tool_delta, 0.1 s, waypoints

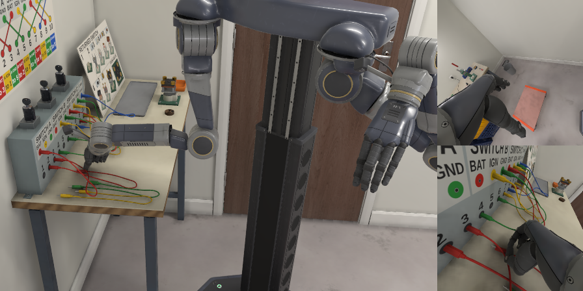R -405 867 1318, -36 93 -1, -1 0 100, 0, tips 18 40 106, 20 50 107, 6 44 66, -10 41 58, -21 40 53. L 320 480 765, 0 100 0, 58 0 81, 96, tips 15 12 123, 21 -106 124, 4 -106 125, -13 -107 122, -28 -104 102. Base. Camera 885, 2 50 87, 100 -5 0

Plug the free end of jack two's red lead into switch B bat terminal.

R498497504t502510493i502492493m500500501r500500500l501500501 L500500500500500500500 B500500500
